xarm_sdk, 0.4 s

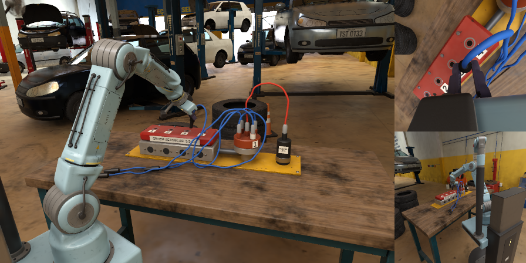R 649 79 203, 56 -8 -83, -32 -94 -13, 19. Base. Camera -201 -666 529, 72 61 -33, 63 -78 -5
arm.set_servo_cartesian([648.9, 79.4, 203.5, -171.2, -33.2, -23.5])
arm.set_gripper_position(224)
base.move(0.0, 0.0, 0.0)

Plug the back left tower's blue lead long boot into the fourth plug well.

arm.set_servo_cartesian([689.3, 56.4, 180.3, -178.4, -43.9, -11.8])
arm.set_gripper_position(5)
